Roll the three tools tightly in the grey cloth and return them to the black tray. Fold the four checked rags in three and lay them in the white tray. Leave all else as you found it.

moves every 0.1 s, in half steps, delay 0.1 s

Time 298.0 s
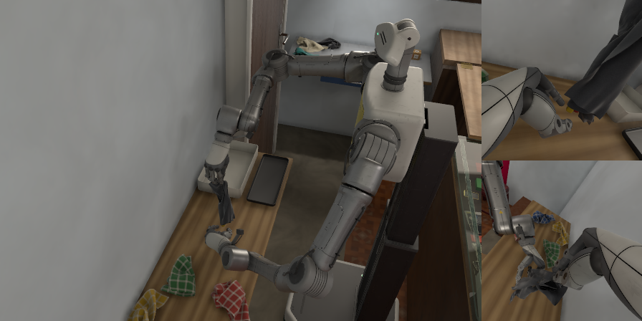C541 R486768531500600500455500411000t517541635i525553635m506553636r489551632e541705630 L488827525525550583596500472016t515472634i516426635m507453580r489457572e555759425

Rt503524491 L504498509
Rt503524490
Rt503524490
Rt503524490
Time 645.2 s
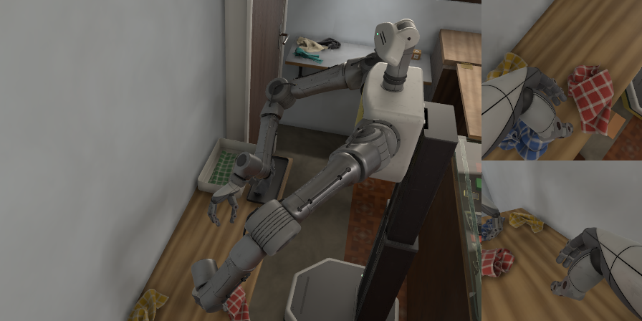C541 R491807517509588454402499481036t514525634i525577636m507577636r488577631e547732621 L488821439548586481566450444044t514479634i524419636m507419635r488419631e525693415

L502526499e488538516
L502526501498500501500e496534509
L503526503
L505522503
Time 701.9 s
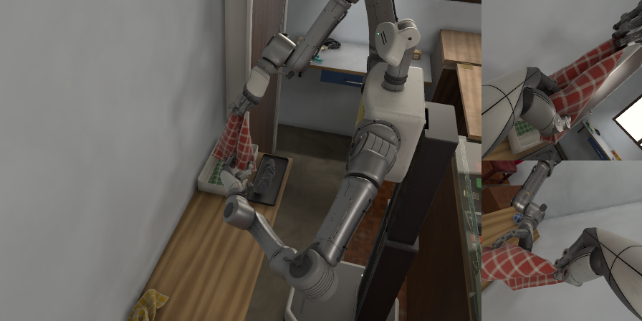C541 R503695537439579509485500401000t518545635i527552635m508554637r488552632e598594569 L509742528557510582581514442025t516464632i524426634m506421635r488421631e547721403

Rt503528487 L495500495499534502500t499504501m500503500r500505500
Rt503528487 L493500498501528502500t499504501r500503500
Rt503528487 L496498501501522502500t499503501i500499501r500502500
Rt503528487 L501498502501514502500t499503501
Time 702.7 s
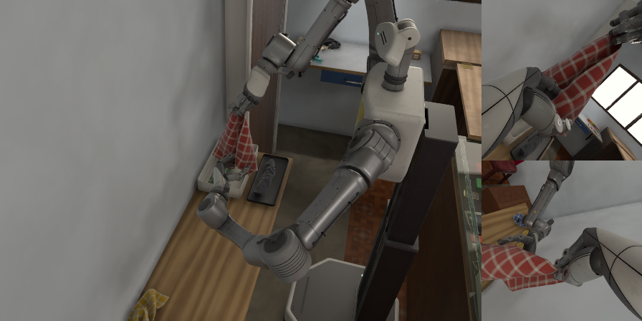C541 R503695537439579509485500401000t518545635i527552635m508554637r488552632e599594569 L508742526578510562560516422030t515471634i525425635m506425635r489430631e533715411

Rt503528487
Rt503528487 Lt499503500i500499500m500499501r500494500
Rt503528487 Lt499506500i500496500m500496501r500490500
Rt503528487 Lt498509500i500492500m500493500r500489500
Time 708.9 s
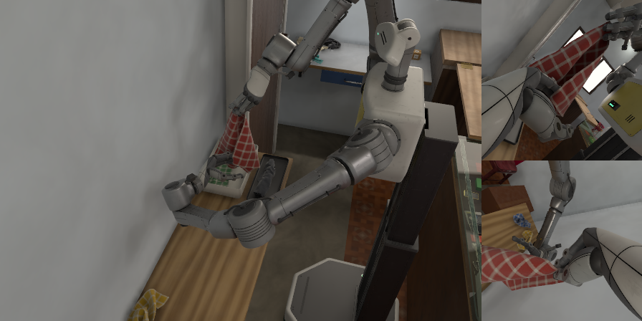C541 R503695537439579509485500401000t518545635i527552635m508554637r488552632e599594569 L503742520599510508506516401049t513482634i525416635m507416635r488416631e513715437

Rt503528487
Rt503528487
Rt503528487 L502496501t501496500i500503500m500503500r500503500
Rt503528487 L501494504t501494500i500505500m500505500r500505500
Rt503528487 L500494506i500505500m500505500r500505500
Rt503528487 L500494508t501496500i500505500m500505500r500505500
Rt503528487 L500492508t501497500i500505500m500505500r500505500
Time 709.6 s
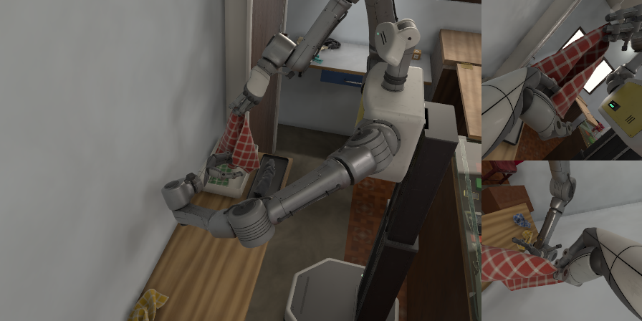C541 R503695537439579509485500401000t518545635i527552635m508554637r488552632e599594569 L503741521599510508506516401040t514477634i525421635m506421635r488420631e513715438

Rt503528487 L498492507t500497500i500505500m500505500r500505500
Rt503528487 L500494506t500497500i500505500m500505500r500505500
Rt503528487 L502496508t501497500i500505500m500505500r500505500
Rt503528487 L503496510t501496500i500505500m500505500r500505500
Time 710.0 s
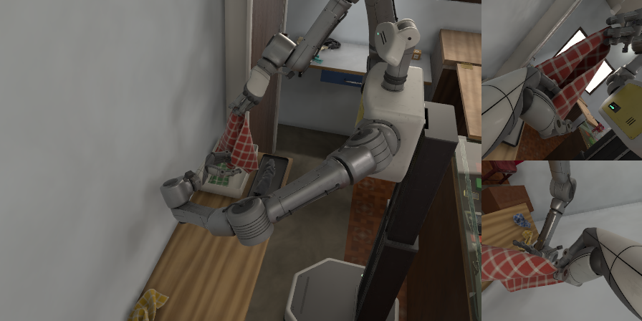C541 R503695537439579509485500401000t518545635i527552635m508554637r488552632e599594569 L502740522599510508506516401030t515473634i525427635m506427635r489426631e513714439

Rt503528487 L503496510t501496500i500505500m500505500r500505500
Rt503528487 L504496507t501496500i500505500m500505500r500505500
Rt503528487 L504498507t501496500i500505500m500505500r500505500
Rt503528487 L504498507t501496500i500505500m500505500r500505500
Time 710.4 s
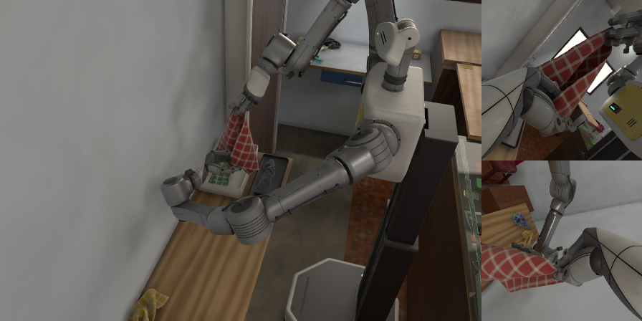C541 R503695537439579509485500401000t518545635i527552635m508554637r488552632e599594569 L502740524599510508506516401019t515469634i525433635m506434635r489433631e512714440

Rt503528487 L502496508t501496500i500505500m500505500r500505500
Rt503528487 L502496508t501496500i500505500m500505500r500505500
Rt503528487 L504496507t501496501i500505500m500506500r500505500
Rt503528487 L504498507t501496501i500506500m500506500r500505500
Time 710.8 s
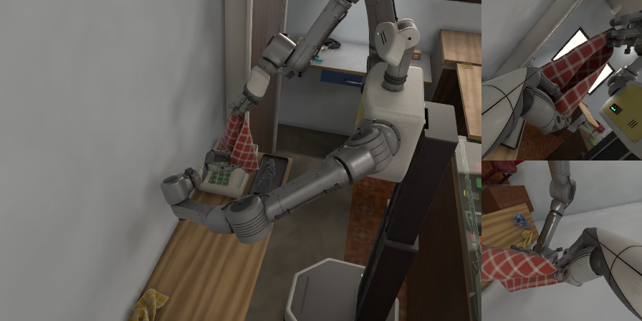C541 R503695537439579509485500401000t518545635i527552635m508554637r488552632e599594569 L502740525599510508506516401008t516464634i525439636m506440636r489439631e512715440

Rt503528487 L504498507t501495500i500506500m500506500r500505500
Rt503528487 L503498505t501494500i500506499m500505500r500505500
Rt503528487 Lt501493499r500505500
Rt503528487 Lt501492499
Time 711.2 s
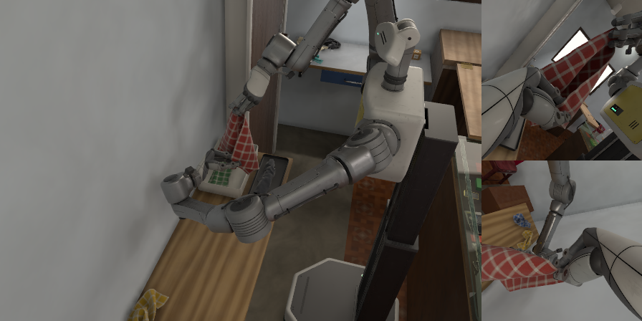C541 R503695537439579509485500401000t518545635i527552635m508554637r488552632e599594569 L502739526599510508506516401000t517460636i525446636m507446637r489446631e511715441

Rt503528487 Lt501491497i499504498m500505497
Rt503528487 Lt502481493i497510496m499507496
Rt503528487 Lt503472489i496515494m499510495
Rt503528487 Lt504470487i495517493m499511494
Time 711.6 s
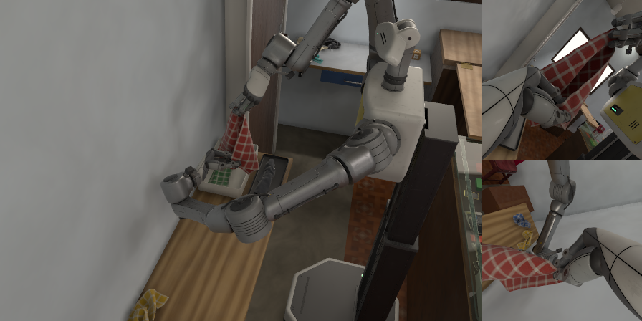C541 R503695537439579509485500401000t518545635i527552635m508554637r488552632e599594569 L502739526599510508506516401000t517459635i525446636m507446637r489449631e511715441

Rt503528487 Lt504470487
Rt503528487 Lt504471488i494514494
Rt503528487 Lt504471487
Rt503528487 Lt504471487
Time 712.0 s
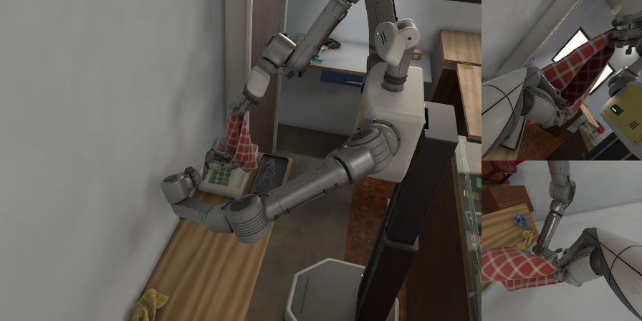C541 R503695537439579509485500401000t518545635i527552635m508554637r488552632e599594569 L502739526599510508506516401000t517458635i525448635m508446637r489449631e511715441

Rt503528487 Lt504469487i502516493
Rt503528487 Lt504470487
Rt503528487 Lt504470487
Rt503528487 Lt504471488m498508496
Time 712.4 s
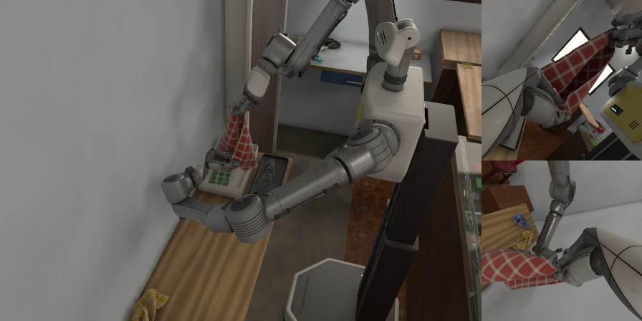C541 R503695537439579509485500401000t518545635i527552635m508553637r488552632e599594569 L502740526599510508506516401000t517458635i520446635m508449635r489449631e511715441

Rt503528487 Lt504471488
Rt503528487 Lt504471488
Rt503528487 Lt504471488
Rt503528487 Lt503471488
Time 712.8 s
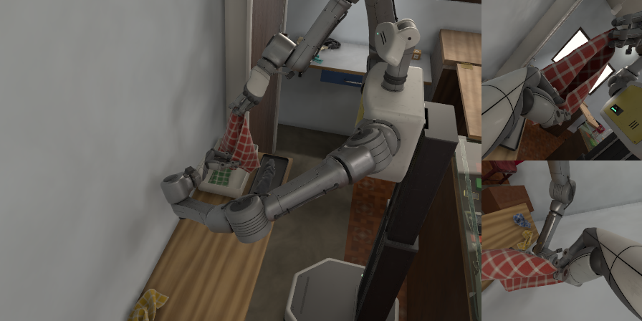C541 R503695537439579509485500401000t518545635i527552635m508553637r488552632e599594569 L502740526599510508506516401000t517458635i520446636m507448635r489449631e511715441

Rt503528487 Lt503471488
Rt503528487 Lt503471488
Rt503528487 Lt503471488
Rt503528487 Lt503471488
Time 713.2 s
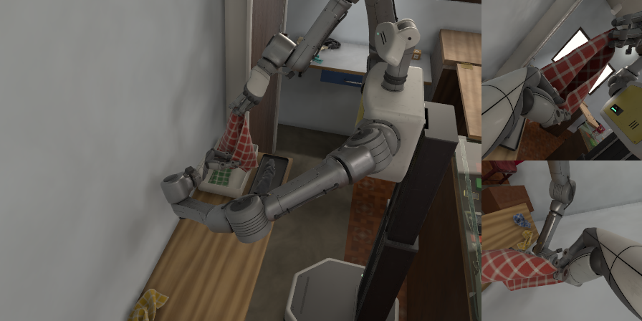C541 R503695537439579509485500401000t518545635i527552635m508553637r488552632e599594569 L502739526599510508506516401000t517458635i520445636m507448635r489449631e511715441

Rt503528487 Lt503471487
Rt503528487 Lt503471487
Rt503528487 Lt503471487
Rt503528487 Lt503471487
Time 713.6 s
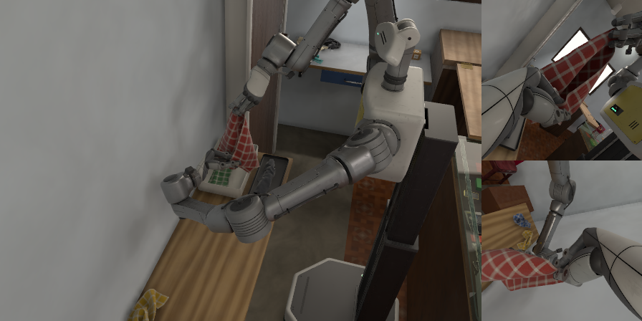C541 R503695537439579509485500401000t518545635i527552635m508553637r488552632e599594569 L502740526599510508506516401000t517458635i520445636m507448635r489449631e511715441

Rt503528487 Lt503471487
Rt503528487 Lt503471487
Rt503528487 Lt503471487
Rt503528487 Lt503471487
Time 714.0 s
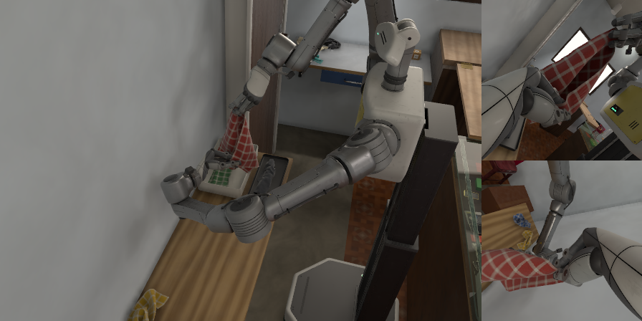C541 R503695537439579509485500401000t518545635i527552635m508553637r488552632e599594569 L502740526599510508506516401000t517458635i520445636m507448635r489449631e511715441

Rt503528487 Lt503471487
Rt503528487 Lt503471487
Rt503528487 Lt503471487
Rt503528487 Lt503471487
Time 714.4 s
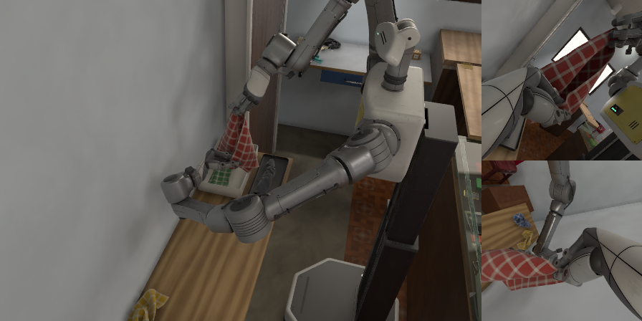C541 R503695537439579509485500401000t518545635i527552635m508553637r488552632e599594569 L502740526599510508506516401000t517458635i520445636m507448635r489449631e511715441

Rt503528487 Lt503471487
Rt503528487 Lt503471487
Rt503528487 Lt503471487
Rt503528487 Lt503471487
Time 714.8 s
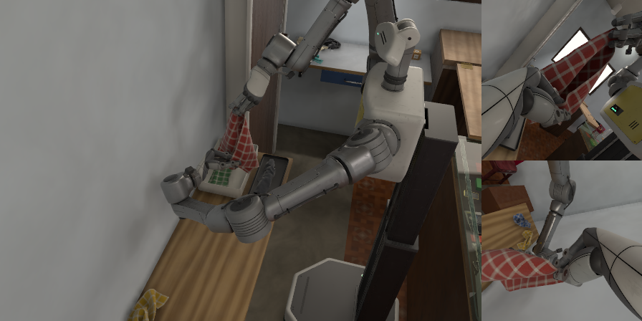C541 R503695537439579509485500401000t518545635i527552635m508553637r488552632e599594569 L502740526599510508506516401000t517458635i520445636m507448635r489449631e511715441

Rt503528487e495506489 Lt503471487
Rt503528487e499508473 Lt503471487
R505502503t503528487 L502498501501498502500t503471487
R505508511504502499500t503528487 L503500503500494506500t503471487
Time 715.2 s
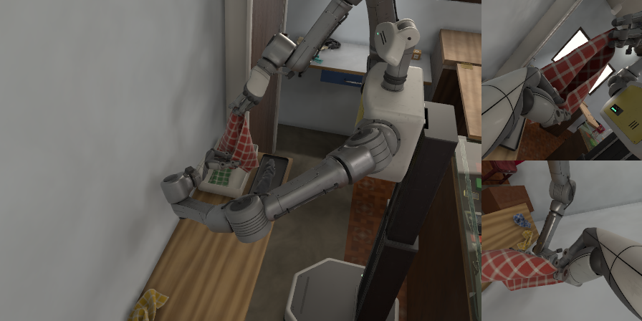C541 R503695537439579509485500401000t518545635i527552635m508553637r488552632e600595566 L502739526599511508506516401000t517458635i520445636m507448635r489449631e511715441

R507516525511506493500t503528487e492506492 L503506510497488511500t503471487
R511528541517510487500t503528487 L505514519494482518500t503471487
R516538552523512484500t503528487 L511520526494478522500t503472487
R519542557526514481500t503528488 L516520529494476522500t503472487
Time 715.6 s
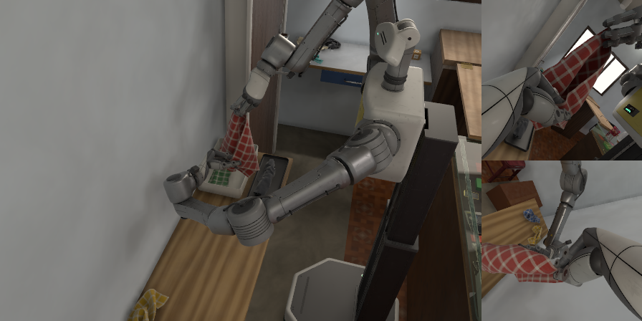C541 R504701544446582520480511403000t518545635i527552635m508554637r488552632e599596564 L502743529596521517515514402000t517457635i520445636m507448636r489449631e513713438

R522540558526514481500t503528488 L519520532494474522500t503472488
R524540560525512479500t503528488 L521518534492474523500t503472487
R526538559525512479500t503528488 L523512533490474523500t503472488
R526534559523514479500t503528488 L523508533488474524500t503472488
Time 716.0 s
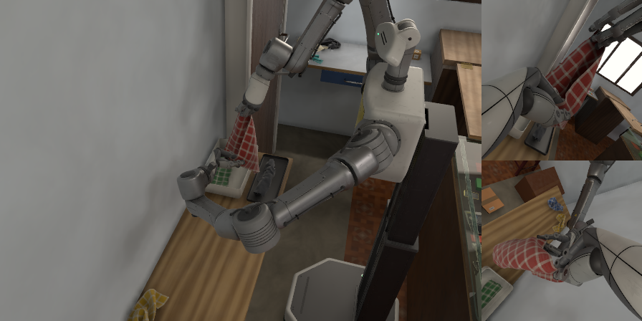C541 R509710557462583541475533409000t518545635i527553635m509554637r488552632e594596573 L505748536587538532530512405000t517457635i521445636m507448636r489449631e516711431

R527532555522512482500t503528488 L523504531487474522500t503472488
R525530549520510482500t503528488 L522500527487474522500t503472488
R524530543518510483500t503528488 L522496521487474522500t503472488
R522526538516510483500t503528488m497489494 L519494518485474523500t503472488
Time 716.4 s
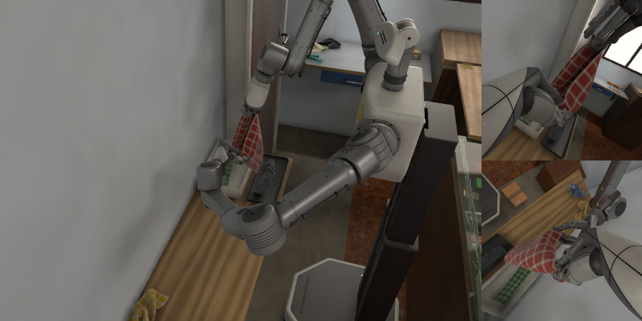C541 R515717570477579557473550418000t518546635i527553635m509554637r488552632e585598589 L509750543572555543545510411000t517457635i521445636m507448636r489449631e519706425

R519526534515510486500t503528488 L516494514485474521500t503472488
R515526533511510489500t503527488 L513496511484476519500t503472487
R513526534510512489500t503527488 L511494511482476519500t503472487
R511528532506514492500t503527488i493484493 L509494512482476519500t503472487
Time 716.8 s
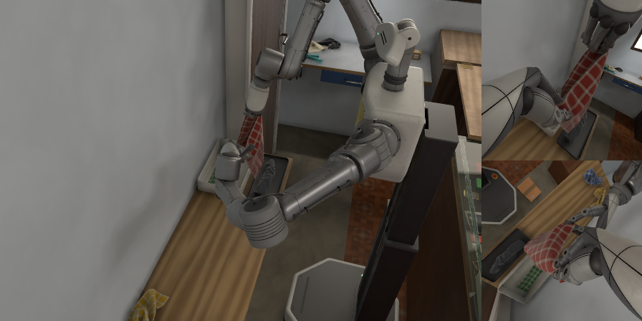C541 R519724578492574566472562427000t518546635i528553635m506554637r488552632e577603594 L511750546552571548562507422000t517457635i521445636m507448636r489449631e519690423

R508528529505516495500t503527488e470522504 L507494513482476517500t503472488
R505530528505518497500t503527488e466524513 L503494512479476516500t503472488e474372565
R499532529502522501500t503527488e467526515 L499496511477476516500t503472488e477380576
R495534526500526506500t503527488e468526513 L494502508475476517500t503472488e480398582
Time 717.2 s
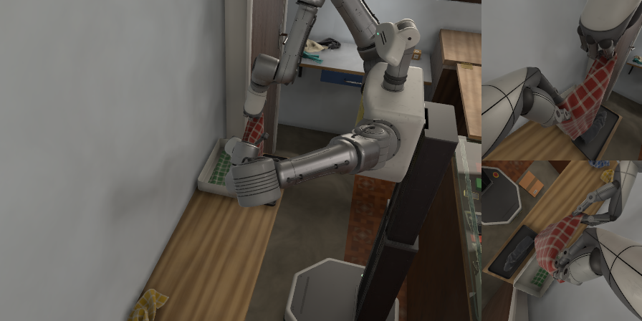C541 R520730584502572569465565433000t518546635i528553635m506554637r488552632e572606595 L511749548536581546573506432000t517457635i521445636m507448636r489449631e515671431

R494534522498530509500t503527488e470526510 L491502506477478514500t503472488e484418581
R491534521494532510500t503527488e472524512 L489506505476480512500t503472488e486442574
R488532518493532512500t503527488e474524517 L487508506478482512500t503472488e486462566
R486530516491530515500t503527488e476524527 L487510506482484509500t503472488e488476555
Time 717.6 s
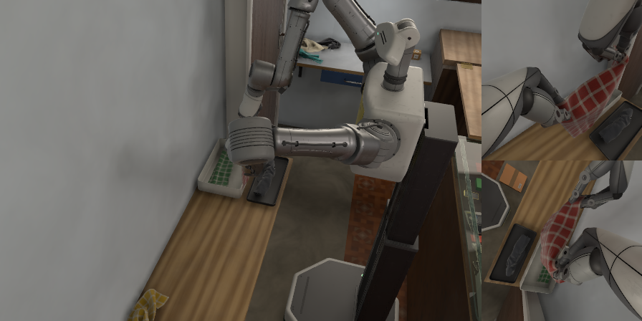C541 R518738588514574565447561442000t518546635i528553635m506553637r488552632e567611597 L507751549521591537583504444000t517457635i521445636m507448635r489449631e512654446

R488528516490528515500t503527487e476528543 L486510504484486508500t503472488e489486546
R488526516488530516500t503527487e478532564 L487510506485488506500t503472488e490492542
R488524516488530516500t503527488e478540580 L487510507487488506500t503472488e490494540
R487522514488528516500t503527488e480548590 L486510508489490505500t503472488e491496536
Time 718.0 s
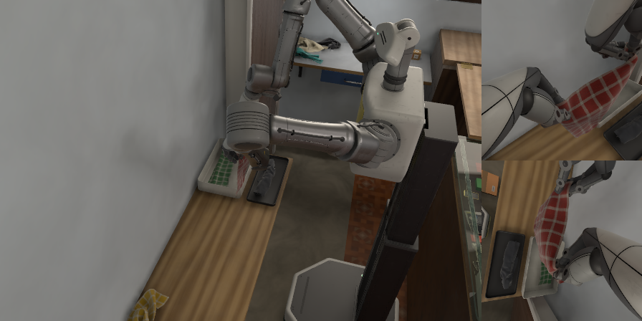C541 R514745591520582554426549454000t518546635i528553635m506553637r488552632e561618610 L502754549512596527589503454000t517457635i521445636m507448635r489449631e510649457

R487520514488528516500t503527488e483552591 L485508506489490505500t503472488e492498533
R487520514486530516500t503527488e487556590 L485508504489492505500t503472488e491500529
R487518514486530516500t503527488e492562589 L486506504491492504500t503472488e493502527
R488518516486528516500t503527488e496566586 L487506506492492502500t503472488e493504527
